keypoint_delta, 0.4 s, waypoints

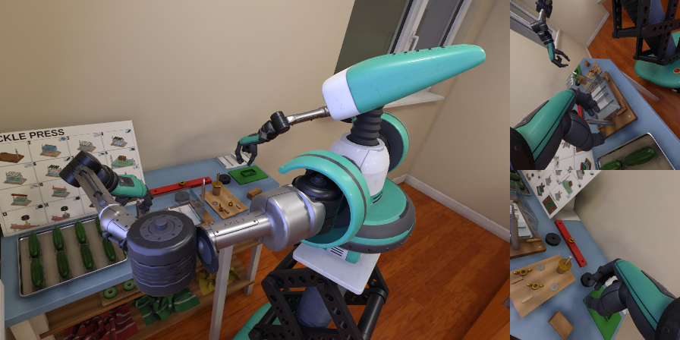R 46 566 982, 0 100 0, -90 0 43, 18, tips 15 30 125, 24 63 125, 6 63 126, -10 40 66, -21 39 60. L -261 562 619, -15 96 22, -79 2 -62, 38, tips 15 -20 124, 24 -73 125, 7 -73 126, -10 -40 66, -21 -39 60. Base. Camera 718, 8 52 85, 99 -15 0

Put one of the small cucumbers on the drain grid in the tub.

R500499500504501498496501502t500499500m500501500r500500500l500500500 L435543478496500494505502497t500500500i500500500m500500500r500500500l500500500 B500500500
